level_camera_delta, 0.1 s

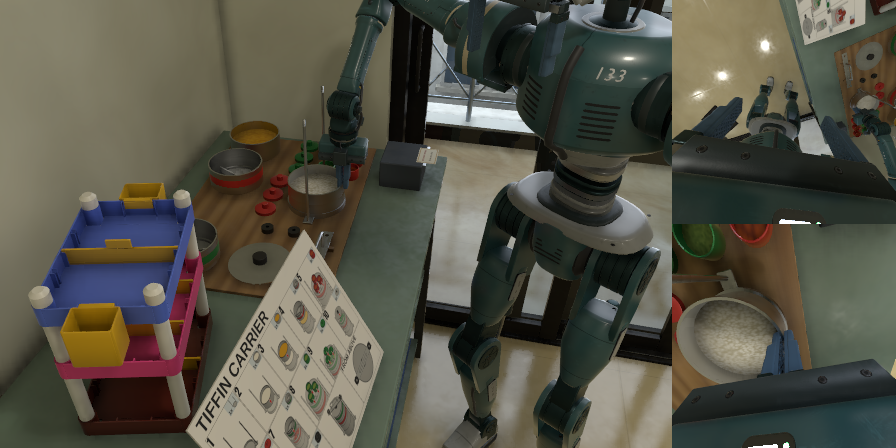R 10 839 1300, -1 100 2, 98 1 -20, 4. L 235 329 835, 0 100 0, -66 0 75, 110. Base. Camera 916, 0 60 80, 100 1 0

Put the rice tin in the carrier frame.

R500500500500500500520 L500500500 B500500500
